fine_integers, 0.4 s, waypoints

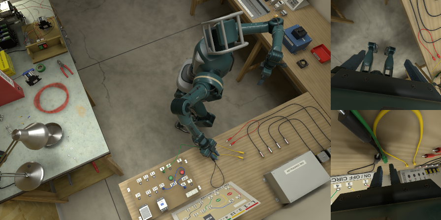R 248 -550 34, 73 -18 -66, 24 97 0, 20. L 352 -14 249, 0 0 -100, 0 -100 0, 110. Base. Camera 37 -969 1532, -13 37 -92, 94 34 1
24770,-55023,3449,2789,22786,-1216,1977,35210,-1418,24922,31415,11,-7,11000,0,0,0

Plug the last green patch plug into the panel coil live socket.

25752,-54876,1140,2775,22852,-1263,1977,35200,-1433,24921,31417,9,-6,11000,-3,-1,0
